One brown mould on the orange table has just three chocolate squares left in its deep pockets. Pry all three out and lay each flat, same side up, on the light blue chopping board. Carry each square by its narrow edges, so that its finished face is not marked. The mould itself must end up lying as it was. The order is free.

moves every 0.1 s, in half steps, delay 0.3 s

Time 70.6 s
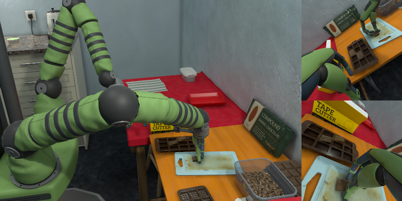C523 R544675504507600498525501597021t514518647i524561644m506548643e477576421 L478657544500600500400500492039t516498645i515421643m506466581e414528592

Rt501492500i500503500m500515501
R500500500t501493500
Rt501496499m500506500
R500494500
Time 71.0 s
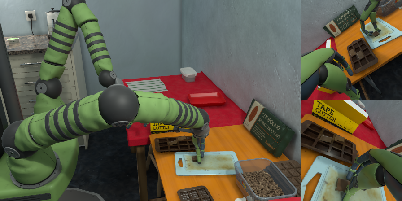C523 R544675504507600498525501597034t514513647i524566644m506557643e477576421 L478657544500600500400500492039t516498645i515421643m506466581e414528592

R498484499t500499499
R490468513t500505500
R473452538
R455454564500498496500t499505500
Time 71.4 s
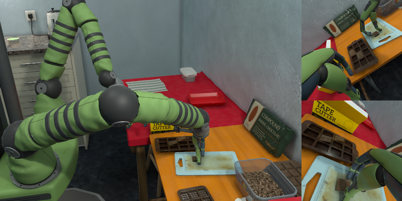C523 R544675504507600498525501597043t515508646i524566644m506566643e477576421 L478657544500600500400500492039t516498645i515421643m506466581e414528592

R443474578499496487500t499502500i499498499m500499500
R435494581499494478500i499500500m500501500
R432502582499492476500i500501500m500501500
R436502579499492476500
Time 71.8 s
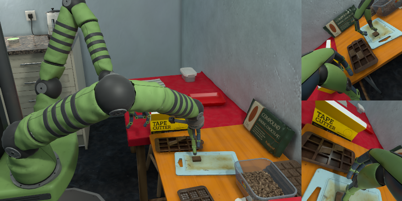C523 R539668512509600498524500597036t515515646i524566644m506566643e475570424 L478657544500600500400500492039t516498645i515421643m506466581e414528592

R443504573501492478500
R448502567500492480500
R463504551499496487500
R480508537
